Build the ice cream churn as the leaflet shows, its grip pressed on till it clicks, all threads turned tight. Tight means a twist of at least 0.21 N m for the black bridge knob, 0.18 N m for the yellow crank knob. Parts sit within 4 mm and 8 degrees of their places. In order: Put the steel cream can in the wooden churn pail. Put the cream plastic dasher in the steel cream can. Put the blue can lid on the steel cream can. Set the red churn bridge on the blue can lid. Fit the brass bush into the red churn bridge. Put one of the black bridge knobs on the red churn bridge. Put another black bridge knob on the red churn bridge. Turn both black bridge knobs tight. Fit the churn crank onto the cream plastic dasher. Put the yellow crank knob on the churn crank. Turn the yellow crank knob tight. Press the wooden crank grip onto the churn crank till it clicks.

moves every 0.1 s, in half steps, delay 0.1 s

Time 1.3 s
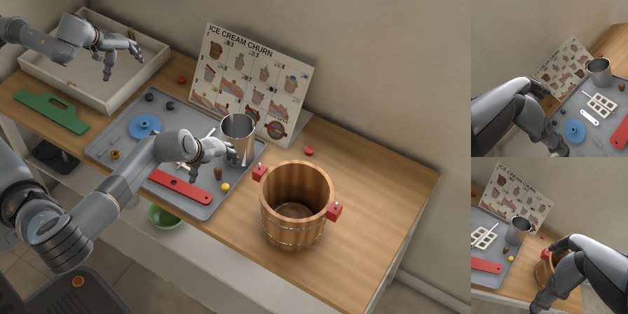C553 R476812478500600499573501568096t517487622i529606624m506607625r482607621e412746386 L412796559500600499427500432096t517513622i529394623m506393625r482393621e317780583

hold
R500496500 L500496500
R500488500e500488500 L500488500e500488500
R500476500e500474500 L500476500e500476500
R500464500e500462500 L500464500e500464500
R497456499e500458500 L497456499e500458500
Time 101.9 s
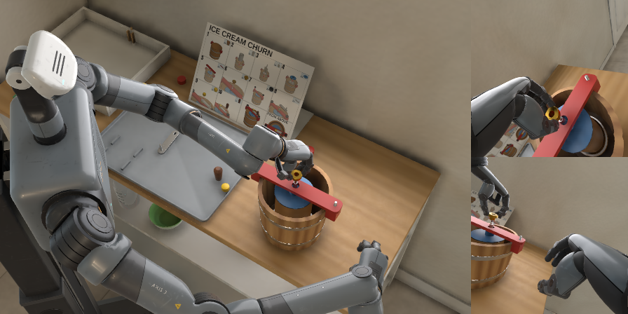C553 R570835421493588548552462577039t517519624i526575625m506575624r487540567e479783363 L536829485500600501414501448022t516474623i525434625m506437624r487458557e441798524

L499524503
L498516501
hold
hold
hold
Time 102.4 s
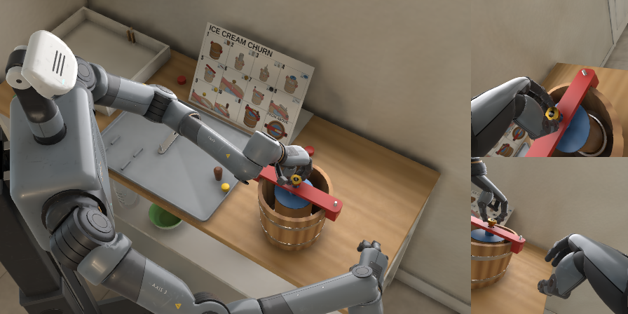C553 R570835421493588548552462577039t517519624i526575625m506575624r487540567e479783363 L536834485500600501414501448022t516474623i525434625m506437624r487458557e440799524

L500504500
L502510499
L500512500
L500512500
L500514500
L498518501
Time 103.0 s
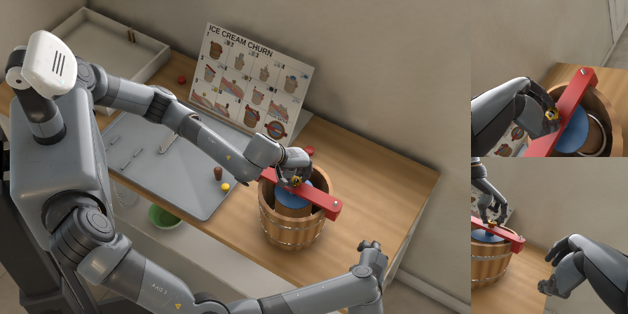C553 R570835421493588548552462577039t517519624i526575625m506575624r487540567e479783363 L536836485501600501414501448022t516474623i525434625m506437624r487458557e440799523

hold
hold
hold
hold
Lt502485496i499509497m500505498r500499499
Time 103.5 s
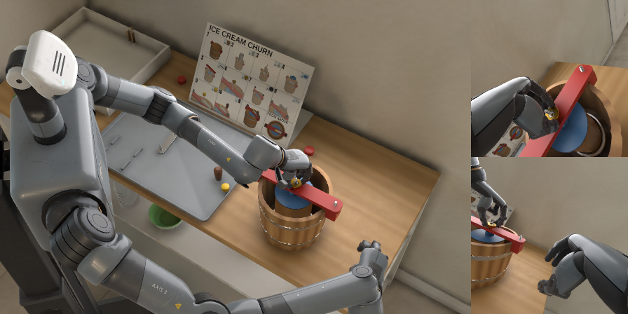C553 R570835421493588548552462577039t517519624i526575625m506575624r487540567e479783363 L536838485500600500414500448022t516474623i525434625m506437624r487458557e440800523

Lt501495499i500503499m500502499r500499500
Lt500501500i500499500m500499500r500501500
Lt500502500i500499500m500499500r500501501
Lt500502500i500498500m500498500
Lt500502500i500498500m500498500
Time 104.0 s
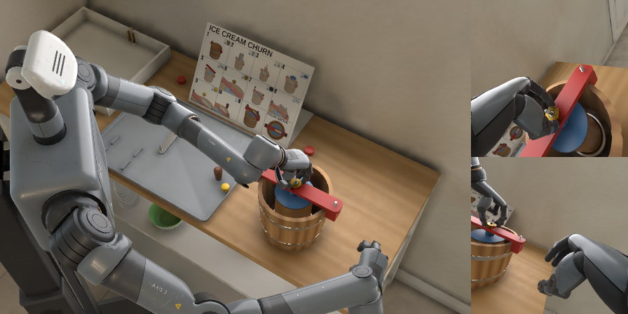C553 R570835421493588548552462577039t517519624i526575625m506575624r487540567e479783363 L536838485500600501414500448025t516475623i525432625m506436624r487458557e440800523

Lt500505500i501494500m500493500r500500501
Lt501507500i501492500m500492500r500501505
Lt501504500r500502506
Li500495500r500501506
Lt500499500r500500505
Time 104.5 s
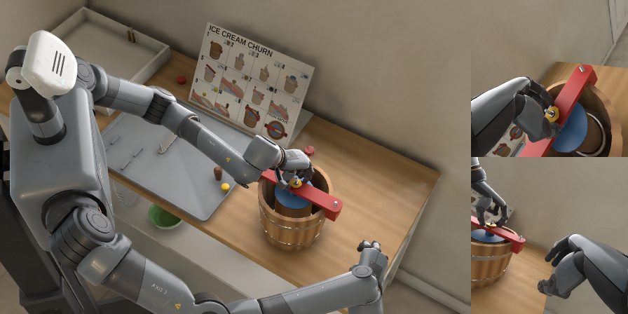C553 R570835421493588548552462577039t517519624i526575625m506575624r487540567e479783363 L536838485500600501414501448039t517481623i526425625m506427624r487459561e439800523

hold
Li500502500r500500502
Li500503500
hold
L500496500
L500472500i500502500
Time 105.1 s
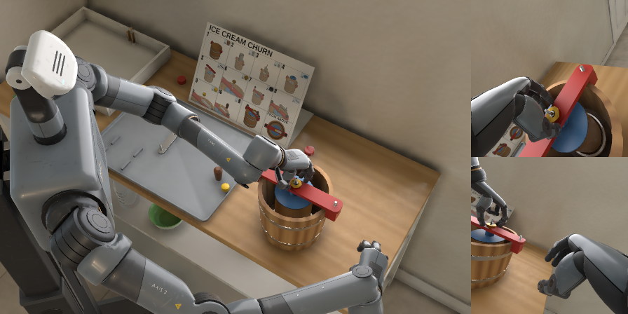C553 R570835421493588548552462577039t517519624i526575625m506575624r487540567e479783363 L536838485500600501415501448039t517481623i526424625m506427624r487460567e439800523

L498448501i500501500m500499500
L489436511
L477440527
L456460555500496500500e466500549
L435482579500494500500e441506561
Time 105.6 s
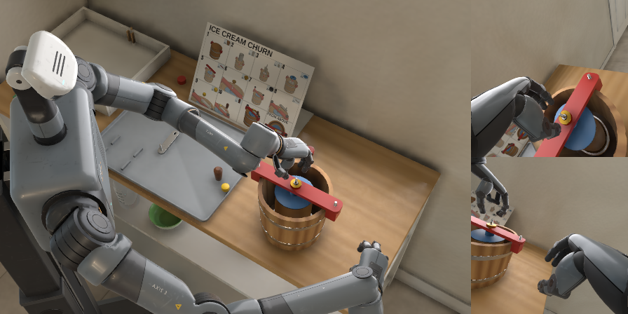C553 R570835421493588548552462577039t517519624i526575625m506575624r487540567e479783363 L534826488501600501414501448038t517481623i526426625m506426624r487460567e439798526

L423500591499492503500e420510564
L420510594499490503500
L420520594500490500500
L421524591500490500500
L423526591501490502500
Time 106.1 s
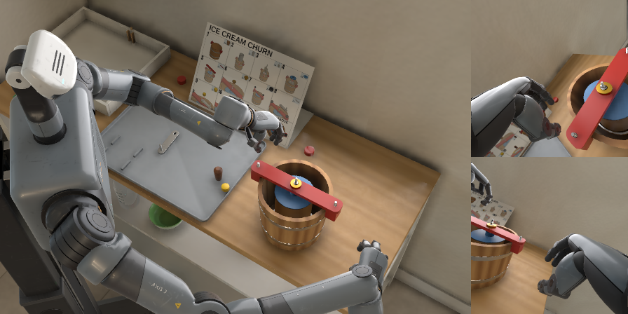C553 R570835421493588548552462577039t517519624i526575625m506575624r487540567e479783363 L514826511501600500418501442038t517481623i526426625m506426624r487460567e418800543

L423530591501490502500e398482541
L423532591501490502500e398474536
L423534591500490500500e397470528
L423536591500490500500
L422538589501490502500
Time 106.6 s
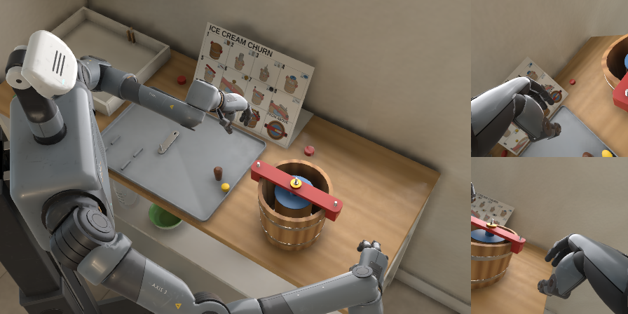C553 R570835421493588548552462577039t517519624i526575625m506575624r487540567e479783363 L493834536501600500424501435038t517481623i526426625m506426624r487460567e389795553

L424538588501490502500
L424540588500490500500
L424542588500490500500
L424544588500490500500e433464491
L426546587501490502500e443468489
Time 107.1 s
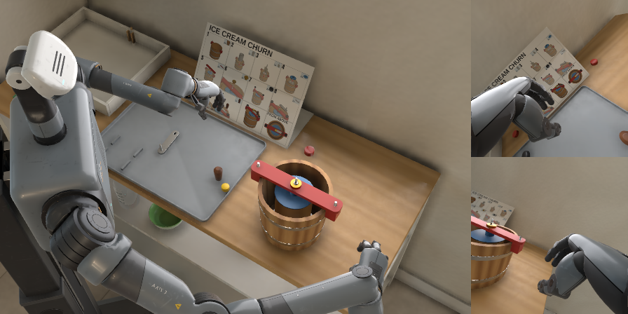C553 R570835421493588548552462577039t517519624i526575625m506575624r487540567e479783363 L473844560500600500430500428038t517481623i526426625m506426624r487460567e365786553

L426548587501490502500e451476486
L427548585500490500500e458484483
L427550585500490500500e465490484
L426552583500490500500e477496486
L428556582501490502500e484502487
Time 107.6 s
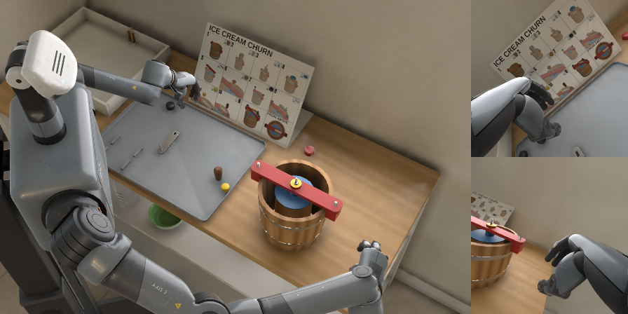C553 R570835421493588548552462577039t517519624i526575625m506575624r487540567e479783363 L453857584500600500437500422038t517481623i526426625m506426624r487460567e352779550

L430560581503490501500e493508488
L434564575502492499500e500518489
L447566561500496500500
L464560543500498500500
L479538522
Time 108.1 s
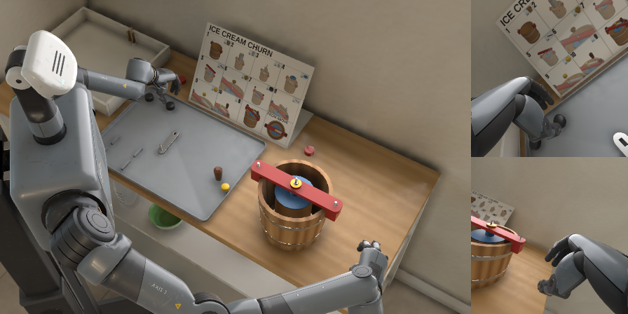C553 R570835421493588548552462577039t517519624i526575625m506575624r487540567e479783363 L436872604500600500443500418038t517481623i526426625m506426624r487460567e351782547

hold
hold
hold
L510510502
L515520505
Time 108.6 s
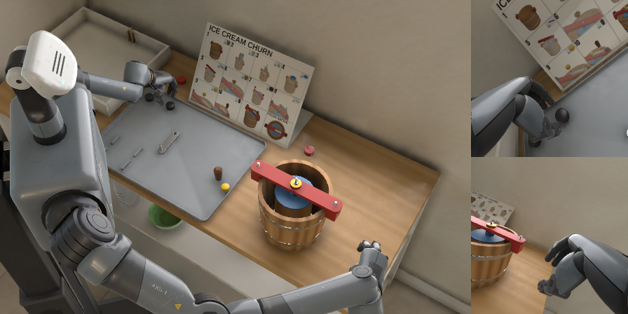C553 R570835421493588548552462577039t517519624i526575625m506575624r487540567e479783363 L432878608500600500444500417038t517481623i526426625m506426624r487460567e352785546

L514526503
L509528501t500498500i500503500m500502500
L504528500t500495500i500505500m500504500
L500526500i500505500
L500518500t500496500i499505500m500504500
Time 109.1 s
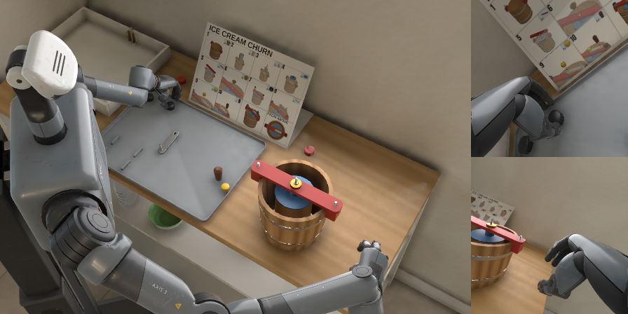C553 R570835421493588548552462577039t517519624i526575625m506575624r487540567e479783363 L435885609500600500444500417035t517479623i526428625m506427624r487460567e357791545

L500506500t500502500i499505500m500504500
Li499505500m500504500
Li500500499m500504500
Lm500504500
Li500498500m500504500
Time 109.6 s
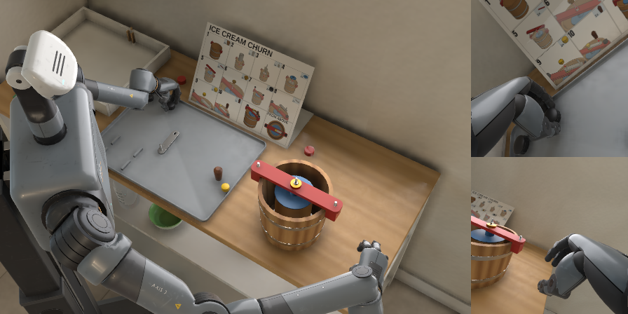C553 R570835421493588548552462577039t517519624i526575625m506575624r487540567e479783363 L435887609500600500444500417029t517479623i525434625m506433624r487460567e358792545

Lm500504500
Lt500495500m500500499
Lt500493499i500502499r500500497
Lm500500499
L500496500i500502499m500503499r500500497
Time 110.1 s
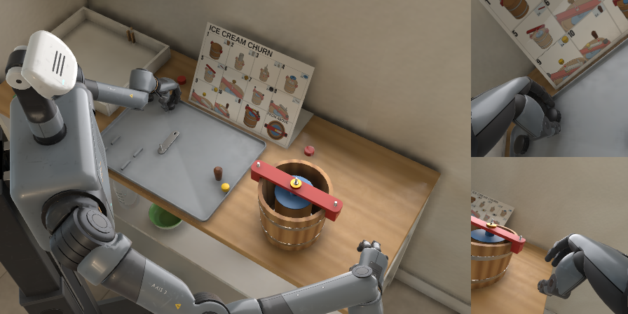C553 R570835421493588548552462577039t517519624i526575625m506575624r487540567e479783363 L435887609500600500444500417028t517478624i525433625m506434624r487460566e358792544

L505476496i500502500m500505499r500500497
L512450488t500495499i500503500r500500497
L531430465500504500500t501493499m500505499r500500497
L550422442500508500500r500500497e482458518
L566422429500516500500
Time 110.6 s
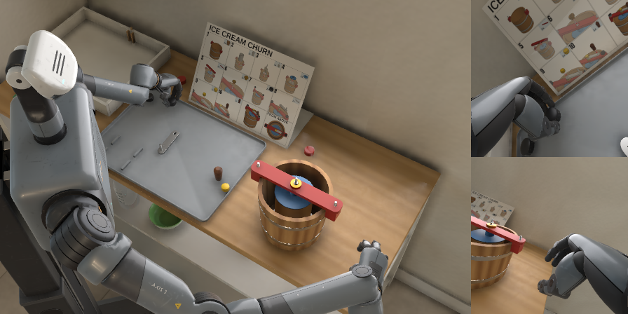C553 R570835421493588548552462577039t517519624i526575625m506575624r487540567e479783363 L438878605500600500443500418026t517477623i525434624m506435624r487460561e355787546

L573430422500524500500t500492498i500503499m500505498r500499498
L576436418500528500500t500491498i500504499m500506498r500499498
L576440416498528501500t500490498
L577444416498528501500r500499499e530478531
L579446415500530500500t500492499i500503500m500505499r500499499e539482531
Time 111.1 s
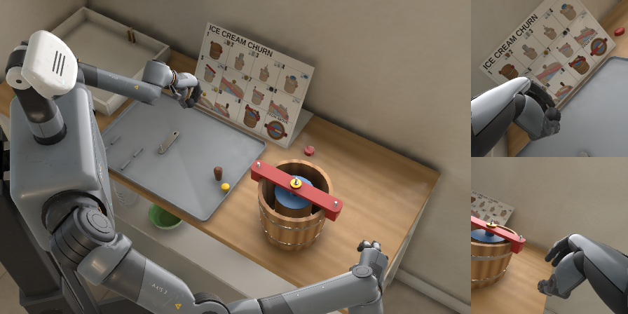C553 R570835421493588548552462577039t517519624i526575625m506575624r487540567e479783363 L456861586500600501429501430025t517476623i525434624m506435624r487459558e356779552

L578448413500530500500t500491498i500503499m500505498e547490528
L580450412497530499500t500492498r500499499e552496526
L580452412497530499500t500493499i500502499m500505498e559502523
L580454412500530500500t501492499i500503500
L582456411500530500500t501491498m500505498
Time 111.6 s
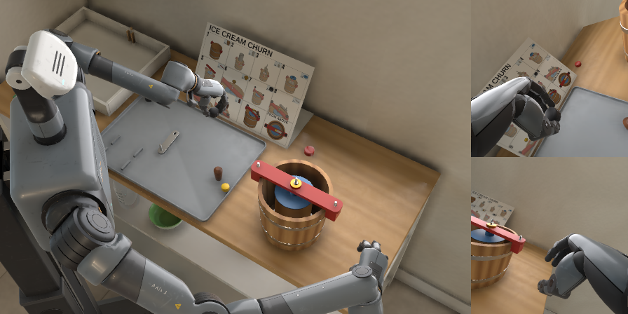C553 R570835421493588548552462577039t517519624i526575625m506575624r487540567e479783363 L479846560500600500411500455025t517477623i525434624m506435624r486457556e369777559

L582458411497530499500t501490498
L583458409497532499500i500504499
L582460407500532500500m500506498
L581462410500532500500
L583462409499532498500
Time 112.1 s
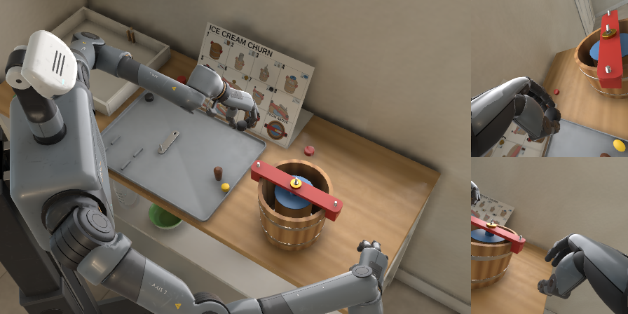C553 R570835421493588548552462577039t517519624i526575625m506575624r487540567e479783363 L501834535500600501402500482025t517476623i525434625m506435624r486457556e392783561

L583464409499532498500
L583468409500532500500
L584470406500532500500
L584472406499532498500
L584476406499532498500e600486454
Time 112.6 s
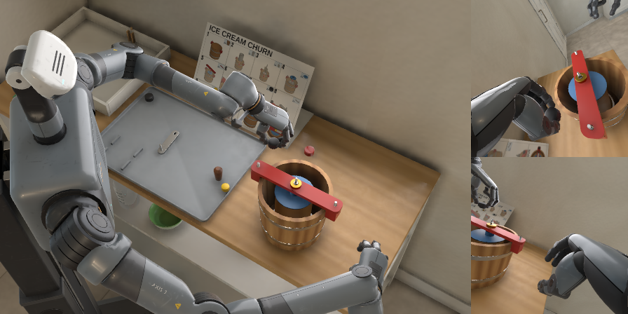C553 R570835421493588548552462577039t517519624i526575625m506575624r487540567e479783363 L524825510499600501401499513025t517476623i525434625m506435624r486457556e420787554

L584478406499532498500
L585484408499532498500
L586492405499534498500
L585504408500534500500
L582518411500530500500
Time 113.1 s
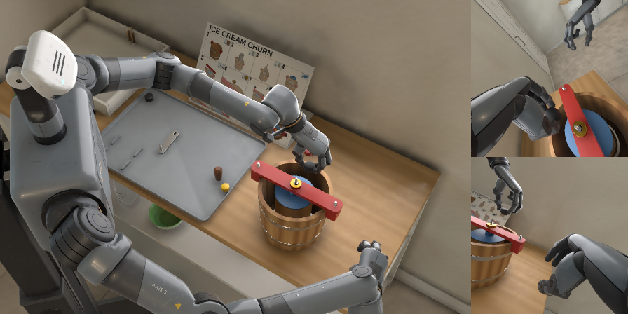C553 R570835421493588548552462577039t517519624i526575625m506575624r487540567e479783363 L547821484500600500410499543025t517476623i525434625m506435624r486457556e447782537

L564540430499518498500
L543556454499508498500
L520544481
hold
Lt499492498i500503499m500505498
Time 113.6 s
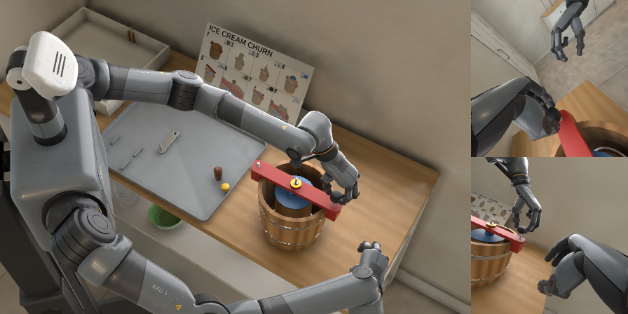C553 R571835420493588548552462577039t517519624i526575625m506575624r487540567e479783363 L562830467499600501418499557025t517476623i525434625m506435624r486457556e461777515

Lt499494499i500502499m500504499
hold
hold
L501502497t501493499r500500501
hold
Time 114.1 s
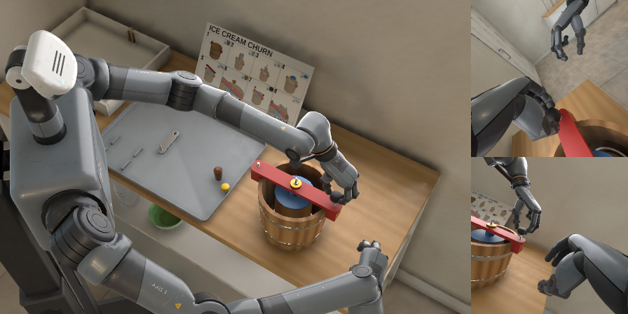C553 R570835421493588548552462577039t517519624i526575625m506575624r487540567e479783363 L562830468500600500417500556026t516477623i525434624m506435625r486457556e460778515

hold
hold
L501502497
L501506493
L500510494
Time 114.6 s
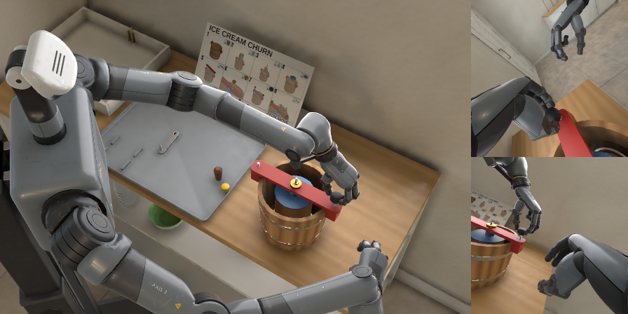C553 R570835421493588548552462577039t517519624i526575625m506575624r487540567e479783363 L562831467500600500417500556026t516477623i525434624m506435625r486457557e460778515

L499512498
L498510501
hold
hold
hold
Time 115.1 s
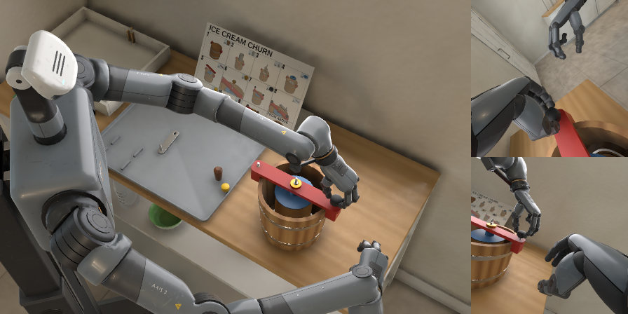C553 R570835421493588548552462577039t517519624i526575625m506575624r487540567e479783363 L562833467500600500417500556026t516477623i525434624m506435625r486457557e460779514

hold
hold
L498498501
hold
hold
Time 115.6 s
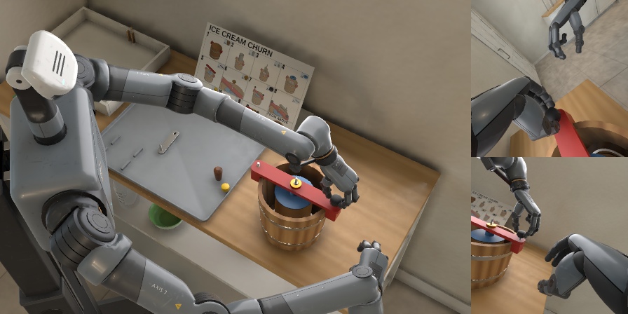C553 R570835421493588548552462577039t517519624i526575625m506575624r487540567e479783363 L562833467500600500417500556026t516477623i525434624m506435625r486457557e460779514

L498504501
L498508501
hold
L498502501
Lt501493499m500506498
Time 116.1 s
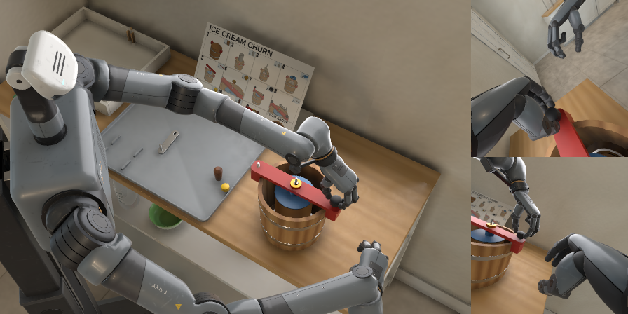C553 R570835421493588548552462577039t517519624i526575625m506575624r487540567e479783363 L562834467500600500417500556026t516476623i525434624m506435625r486457557e460779514

Lt501495499
Lm500505498
Lt500499500i500501500m500502500
Lt500501500i500499500m500499500
Lt500502500m500499500
Lt500502500i500498500m500498500
Lt500503500i500498500m500498500
Lt500505500i501494500m500493499r500501501
Lt500503500m500492499r500501505
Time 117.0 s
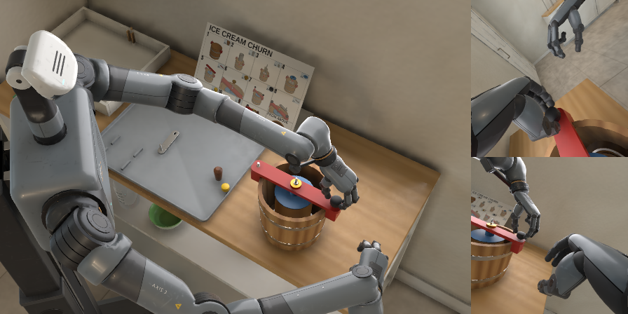C553 R570835421493588548552462577039t517519624i526575625m506575624r487540567e479783363 L562834467500600500417500556031t516478623i526431625m506431625r486457557e460779514

Lm500494499r500501505
Lm500498500r500501505
Lm500501500r500501505
Lr500501504
Lr500501503
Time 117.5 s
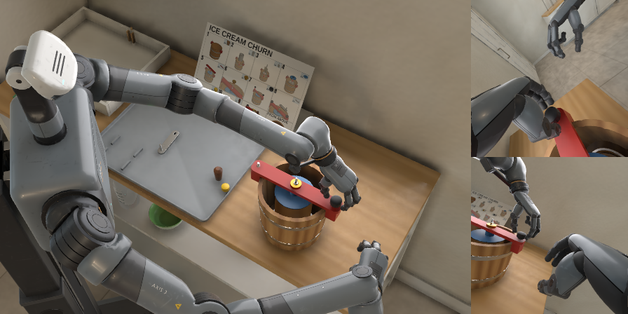C553 R570835421493588548552462577039t517519624i526575625m506575624r487540567e479783363 L562834467500600500417500556040t516481623i526425625m506425624r487459564e460779514

hold
hold
L500472500
L499446503
L486436514
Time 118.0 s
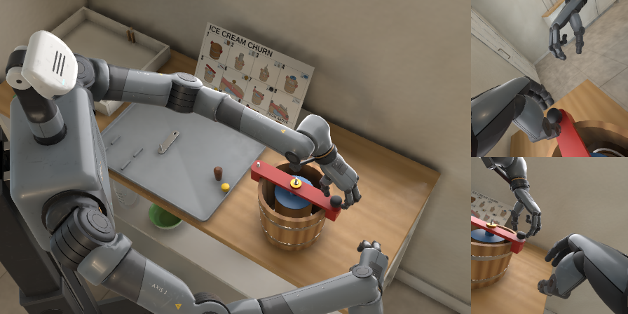C553 R570835421493588548552462577039t517519624i526575625m506575624r487540567e479783363 L562830467500600500417500556039t516481623i526425625m506426624r487460566e460778514

L469442530
L447458555500492500500
L427472574498484501500e437518598
L413488586498478501500e421522600
L412498589498476501500e413520588
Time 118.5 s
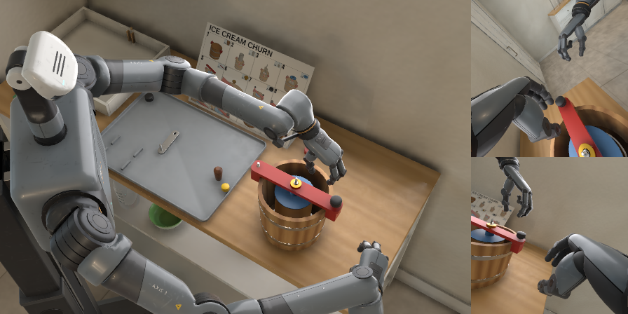C553 R570835421493588548552462577039t517519624i526575625m506575624r487540567e479783363 L549818480501600500413501550039t516481623i526425625m506426624r487460566e452779532

L411506587499474503500
L413508586501472502500
L413512586501472502500
L413514588499472503500
L413516588498472501500
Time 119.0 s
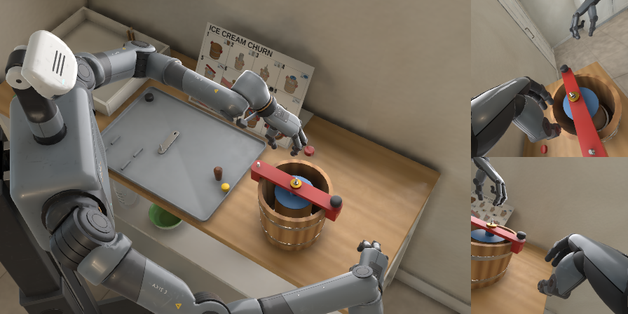C553 R570835421493588548552462577039t517519624i526575625m506575624r487540567e479783363 L526820504501600500404500527039t516481623i526425625m506426624r487460566e426784552

L413520588500472500500
L413522588501474502500
L413522588501474502500
L414522586501472502500
L414524586501472502500
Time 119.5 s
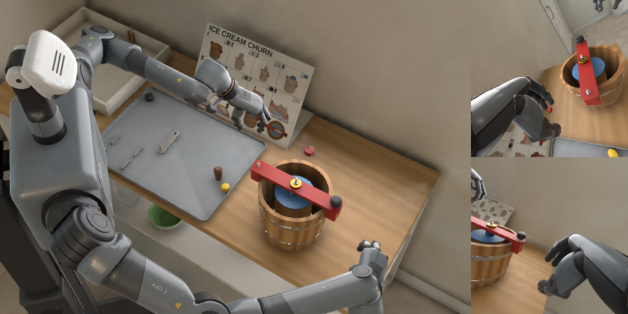C553 R570835421493588548552462577039t517519624i526575625m506575624r487540567e479783363 L502825528501600500400501501039t516481623i526425625m506426624r487460566e397779563

L414526586501472502500
L414526584500474500500
L414528586500474500500
L414530586501472502500
L414532584501472502500
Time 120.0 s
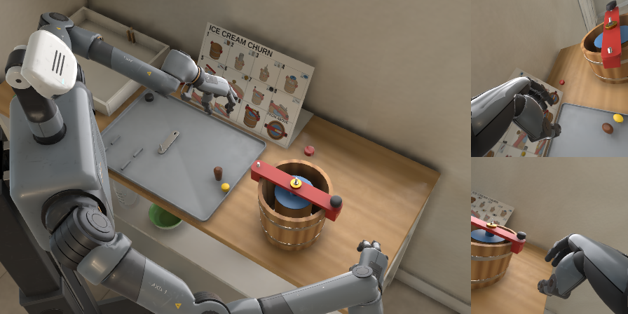C553 R570835421493588548552462577039t517519624i526575625m506575624r487540567e479783363 L480832551501600500403501476039t516481623i526425625m506426624r487460566e370767563

L416534583501474502500
L416536583501472502500
L416536585501472502500
L416536583501474502500
L417538582501474502500
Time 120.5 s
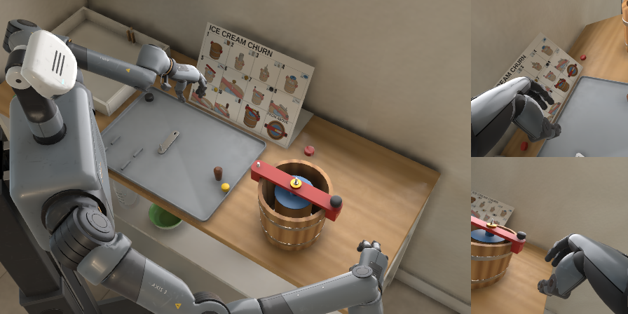C553 R570835421493588548552462577039t517519624i526575625m506575624r487540567e479783363 L457841574500600500412500452039t516481623i526425625m506426624r487460566e351765555

L419542581501472502500e463508470
L419544581500472500500e471512471
L420546579502474499500e478518472
L420548579503474501500
L421552576501474502500
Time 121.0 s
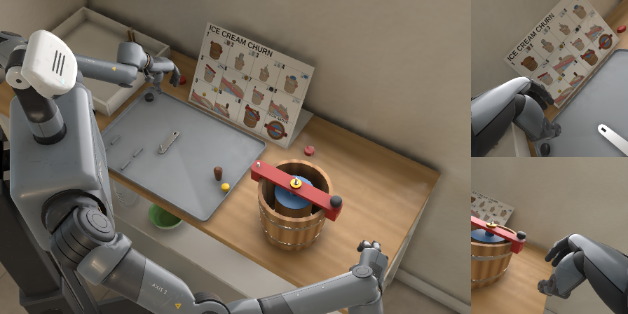C553 R570835421493588548552462577039t517519624i526575625m506575624r487540567e479783363 L435852596500600500427500432039t516481623i526425625m506426624r487460566e341768546

L425556575500476500500
L428564571500478500500
L435572566501480502500
L450580551503488501500
L466576534
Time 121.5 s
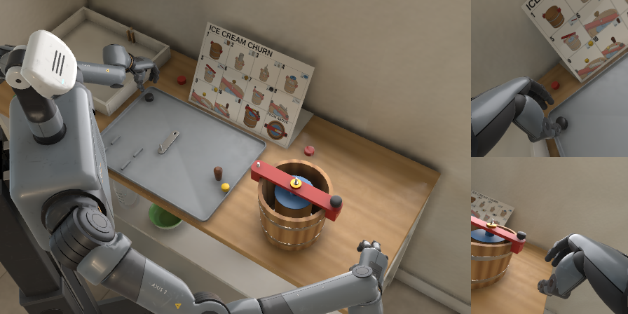C553 R570835421493588548552462577039t517519624i526575625m506575624r487540567e479783363 L415870616500600500443500418039t516481623i526425625m506426624r487460566e343776543

L483548516
hold
hold
hold
hold
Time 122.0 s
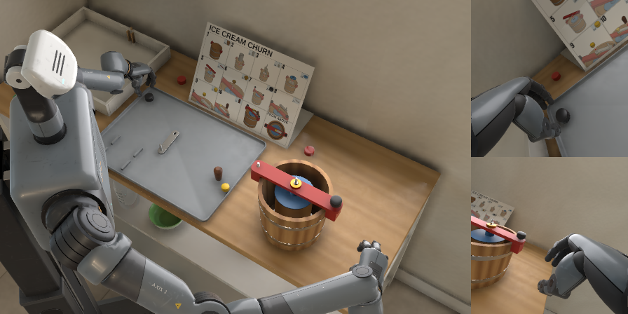C553 R570835421493588548552462577039t517519624i526575625m506575624r487540567e479783363 L412878619500600500443500418039t516481623i526425625m506426624r487460566e347783543

L508510503
L515522505
L514526503
L509528501t500497500i500502500m500502500
L504528500t500495500i500505500m500505500
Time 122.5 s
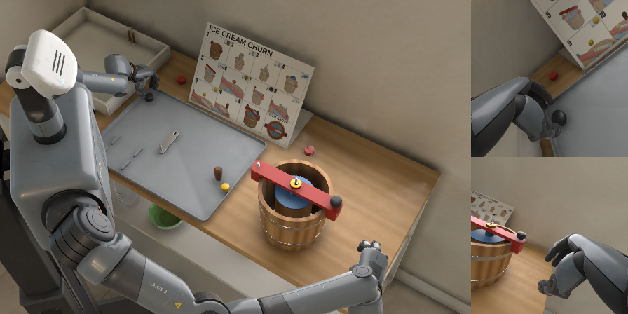C553 R570835421493588548552462577039t517519624i526575625m506575624r487540567e479783363 L414883620500600500444500417039t516481623i526425625m506426624r487460566e350786543

L502528499
L500518500t500496500i500505500m500505500
Lt500502500i500505500m500505500
Li500505500m500505500
Li500499500m500505500
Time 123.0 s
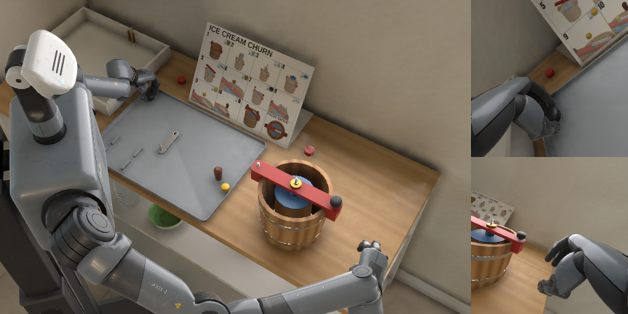C553 R570835421493588548552462577039t517519624i526575625m506575624r487540567e479783363 L415887620500600500444500417029t516478623i525432625m506433624r487460566e353790542

Li500498500m500505500
Lm500505500
Lt501496500i500503500m500500499
Lt501492499i500505499m500500499r500500498
Lt501493499i500504499r500500497
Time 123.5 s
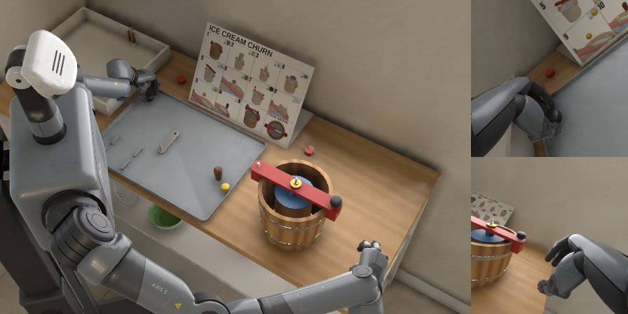C553 R570835421493588548552462577039t517519624i526575625m506575624r487540567e479783363 L415887620500600501444500417028t517479624i525433625m506436625r487460566e353790542

Lt500494499i500503499m500503499
L499496498t500494499m500504499r500500497
L506480493t500493499i500504500m500505499r500500497
L515462483
L536446457500508500500r500500497
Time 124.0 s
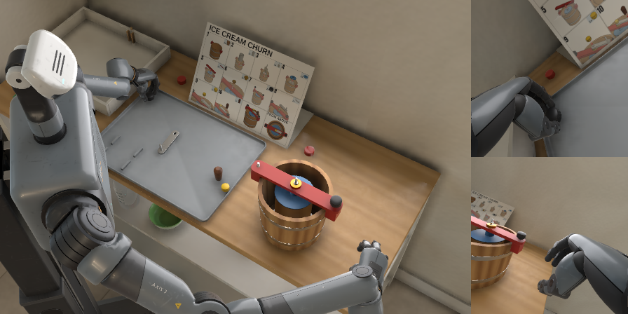C553 R570835421493588548552462577039t517519624i526575625m506575624r487540567e479783363 L416885619500600501444501417026t517477623i525434625m506436625r487460562e352789542

L555438429500516500500t500493499
L567436416500522500500e471464503
L571438412497526499500t500491498m500504498r500499498
L573444411497530499500t500490498i500504499m500505498
L573446411498530501500t500489498r500499498
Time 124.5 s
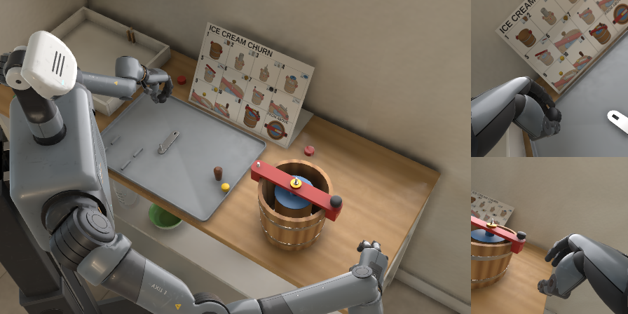C553 R570835421493588548552462577039t517519624i526575625m506575624r487540567e479783363 L432868599500600501430500429025t517477623i525435625m506437625r487459559e344781542

L572448409500530500500i500505498r500499499
L572448409499532498500r500499499
L574450408497532499500t501492499i500504499r500499499
L574450408498530501500t501490498r500499499
L574450408500530500500e538480538
